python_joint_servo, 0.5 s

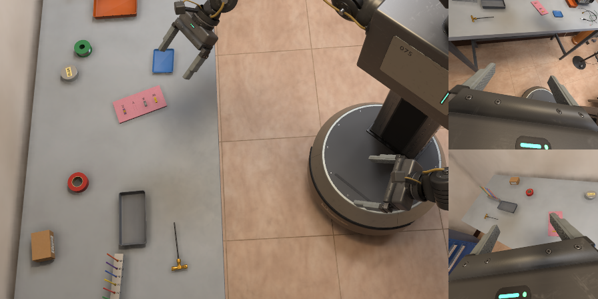R joints -2 105 24 127 -62 -16 -35, 511 -501 321, 81 -9 -58, -18 -98 -9, 105. L joints 93 41 -62 138 -65 0 -56, 428 65 268, 24 -71 -66, -94 -34 2, 110. Torso joints 660. Camera 901 130 1521, -23 -29 -93, -68 73 -6
right.servo_j([-0.032, 1.841, 0.415, 2.217, -1.076, -0.276, -0.605])
right.gripper.move(0.105)
left.servo_j([1.624, 0.711, -1.091, 2.404, -1.138, -0.007, -0.983])
left.gripper.move(0.110)
torso.move(0.660)

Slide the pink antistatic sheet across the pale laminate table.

right.servo_j([-0.277, 1.786, 0.313, 2.075, -0.888, -0.453, -0.742])
left.servo_j([1.623, 0.712, -1.091, 2.403, -1.138, -0.006, -0.985])
